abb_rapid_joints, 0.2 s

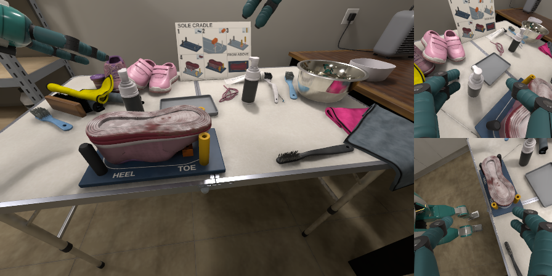R joints 101 77 -77 116 -57 59 -110, 413 -98 295, -10 55 -83, 95 -21 -25, 96, tips 0 -58 146, 12 55 147, -12 54 147. L joints 37 47 -8 104 -108 56 -104, 584 201 203, 58 -62 -54, -67 -73 13, 74, tips 0 46 145, 12 -45 147, -12 -45 146. Torso joints 446. Base. Head -6 41. Camera 189 -9 294, 75 -8 -66, -10 -99 0
T_ROB_R: MoveAbsJ [100.7,76.7,-76.9,116.3,-57.0,58.5,-109.9], vmax, fine, tool0;
T_ROB_R: g_MoveTo 95.7;
T_ROB_R: Set_thumb [0.0,-58.4,145.6];
T_ROB_R: Set_index [11.5,54.9,146.9];
T_ROB_R: Set_middle [-11.5,53.8,146.7];
T_ROB_L: MoveAbsJ [36.8,47.4,-8.1,103.5,-107.7,56.4,-103.7], vmax, fine, tool0;
T_ROB_L: g_MoveTo 74.4;
T_ROB_L: Set_thumb [0.0,46.4,145.0];
T_ROB_L: Set_index [11.5,-45.1,146.6];
T_ROB_L: Set_middle [-11.5,-45.1,146.4];
Set_torso [446.0];
Set_base [0.0,0.0,0.0];
Set_head [-6.0,41.3];

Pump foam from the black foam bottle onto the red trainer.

T_ROB_R: MoveAbsJ [101.2,75.3,-75.2,116.7,-55.3,55.6,-105.8], vmax, fine, tool0;
T_ROB_R: g_MoveTo 87.9;
T_ROB_R: Set_thumb [0.0,-54.4,145.6];
T_ROB_R: Set_index [11.5,50.9,146.9];
T_ROB_R: Set_middle [-11.5,48.8,146.7];
T_ROB_L: MoveAbsJ [34.4,48.1,-8.7,107.0,-115.3,54.0,-101.6], vmax, fine, tool0;
T_ROB_L: g_MoveTo 74.9;
T_ROB_L: Set_thumb [0.0,46.6,145.0];
T_ROB_L: Set_index [11.5,-45.5,146.6];
T_ROB_L: Set_middle [-11.5,-45.4,146.4];
